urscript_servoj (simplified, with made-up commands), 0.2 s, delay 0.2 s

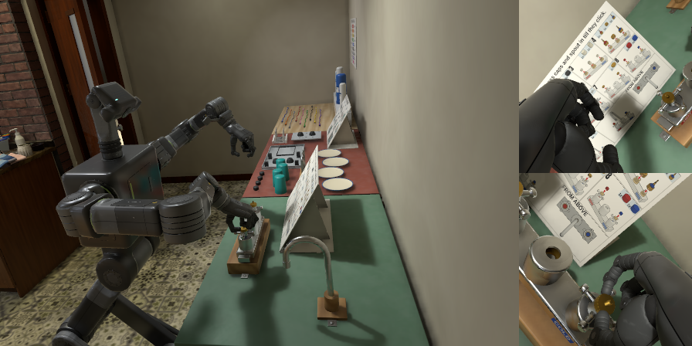R joints 97 17 -100 122 52 -77 91, 379 48 131, 0 1 -100, 93 36 0, 9, tips 18 30 107, 23 63 108, 7 45 63, -10 43 56, -22 42 51. L joints 123 92 -90 129 -83 79 -160, 339 339 293, 0 0 -100, -94 34 0, 19, tips 17 -23 107, 17 -71 108, 7 -43 74, -10 -40 66, -21 -39 60. Torso joints 294. Base. Camera 664 -969 747, -19 91 -36, 98 16 -11
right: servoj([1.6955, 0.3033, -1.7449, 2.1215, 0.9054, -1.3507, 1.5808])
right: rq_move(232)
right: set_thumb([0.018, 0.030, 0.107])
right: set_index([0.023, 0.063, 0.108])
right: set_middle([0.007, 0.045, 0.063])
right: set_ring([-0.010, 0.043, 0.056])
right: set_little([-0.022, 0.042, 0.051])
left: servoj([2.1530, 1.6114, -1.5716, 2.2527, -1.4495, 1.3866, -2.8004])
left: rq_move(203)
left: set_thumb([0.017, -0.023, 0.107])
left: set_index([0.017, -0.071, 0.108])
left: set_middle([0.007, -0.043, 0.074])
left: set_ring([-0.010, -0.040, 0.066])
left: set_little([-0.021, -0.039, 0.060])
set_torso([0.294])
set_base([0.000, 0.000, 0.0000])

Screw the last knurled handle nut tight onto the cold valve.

right: servoj([1.7134, 0.0065, -1.7517, 1.8851, 1.1810, -1.8459, 2.3850])
right: rq_move(255)
right: set_thumb([0.022, 0.045, 0.099])
right: set_index([0.021, 0.047, 0.099])
right: set_little([-0.021, 0.042, 0.051])
left: servoj([2.1502, 1.6105, -1.5745, 2.2537, -1.4525, 1.3828, -2.7991])
left: rq_move(204)
left: set_ring([-0.010, -0.041, 0.066])
set_torso([0.295])
set_base([0.000, 0.000, 0.0001])
